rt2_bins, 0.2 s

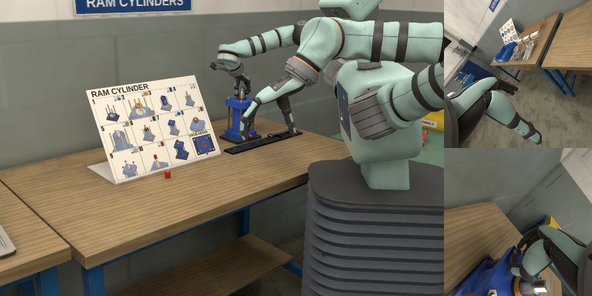R 422 -520 156, 0 0 -100, -63 -78 0, 7, tips 15 27 90, 15 56 92, 5 37 62. L 329 436 308, 0 0 -100, -94 -35 0, 81, tips 13 10 103, 18 -89 104, 3 -90 105. Base. Camera 346 1295 576, 8 -94 -33, -100 -9 1

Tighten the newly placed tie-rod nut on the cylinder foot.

0 127 128 127 128 129 72 236 128 129 128 128 128 128 128 128 128 128 128 128 128 128 128 0 128 128 128 128 128 128 128 128 128 128 128 128
